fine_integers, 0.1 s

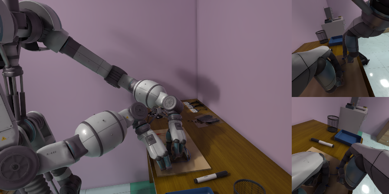R 608 -127 17, 28 19 -94, 29 -95 -10, 0, tips 24 48 134, 28 67 136, 9 55 81. L 629 -61 9, -28 -20 -94, -43 90 -6, 0, tips 25 -48 132, 28 -65 136, 9 -54 81. Base. Camera 606 -849 535, -8 96 -28, 99 6 -8
60801,-12667,1729,-29275,-4078,-4635,0,2419,4754,13372,2792,6710,13553,900,5474,8105,62872,-6139,942,6033,-27476,1954,0,2472,-4809,13215,2794,-6502,13573,885,-5366,8077,0,0,0

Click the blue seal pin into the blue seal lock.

60738,-12652,1667,-29276,-4077,-4624,0,2496,5155,13170,2844,6364,13382,899,5526,8072,63076,-6485,866,4441,-27943,2694,0,2573,-5109,13114,2896,-6002,13273,885,-5473,7928,-7,9,0
